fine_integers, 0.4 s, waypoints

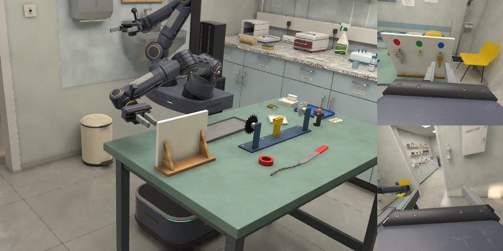R 253 -283 361, 96 27 -7, 26 -96 -12, 110. L 619 464 143, 3 99 -16, 100 -4 -1, 22. Base. Camera 1532 1623 712, -65 -67 -36, -74 68 6
25257,-28304,36083,-21182,-1600,-19413,11000,61932,46385,14333,-13606,-12981,-11434,2195,0,0,0

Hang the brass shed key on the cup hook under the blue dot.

25304,-28293,36073,-21172,-1595,-19419,11000,61917,43611,17331,-15009,-14436,-10436,2195,-5,5,1
